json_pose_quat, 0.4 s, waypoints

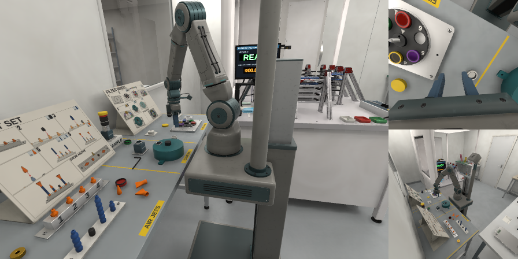R 353 -207 67, 0 -1 -100, -52 86 -1, 37. Base. Camera -36 757 420, 26 -90 -35, -96 -26 -5
{"arm": {"position": [0.353, -0.207, 0.067], "rotation": [0.000, 0.268, -0.963, 0.003], "gripper": 0.037}, "base": [0.000, 0.000, 0.000]}

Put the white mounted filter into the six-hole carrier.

{"arm": {"position": [0.350, -0.149, 0.045], "rotation": [0.000, 0.269, -0.963, 0.001]}}
